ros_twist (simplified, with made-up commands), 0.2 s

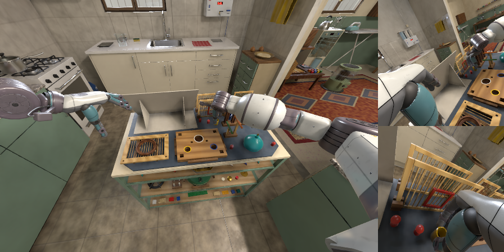R 773 -344 51, 0 0 -100, 80 -60 0, 24, tips 21 36 153, 30 80 154, 6 80 155. L 646 181 280, 8 -29 -95, -72 65 -25, 119, tips 21 14 152, 30 -130 154, 6 -130 154. Base. Head -14 46. Camera 209 -19 630, 68 -16 -72, -24 -97 0

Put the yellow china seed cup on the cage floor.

right_twist: {linear: {x: 0.000, y: 0.000, z: 0.051}, angular: {x: 0.00, y: 0.00, z: 0.00}}
right_gripper: {position: 0.009}
right_thumb: {thumb_x: 0.000, thumb_y: 0.001, thumb_z: 0.003}
right_index: {index_x: 0.000, index_y: 0.000, index_z: 0.000}
right_middle: {middle_x: 0.000, middle_y: 0.000, middle_z: 0.000}
left_twist: {linear: {x: 0.000, y: 0.000, z: 0.000}, angular: {x: 0.00, y: 0.00, z: 0.00}}
left_gripper: {position: 0.119}
left_thumb: {thumb_x: 0.000, thumb_y: 0.000, thumb_z: 0.000}
left_index: {index_x: 0.000, index_y: 0.000, index_z: 0.000}
left_middle: {middle_x: 0.000, middle_y: 0.000, middle_z: 0.000}
cmd_vel: {linear: {x: 0.000, y: 0.000}, angular: {z: 0.00}}
head: {pan: 0.00, tilt: 0.00}
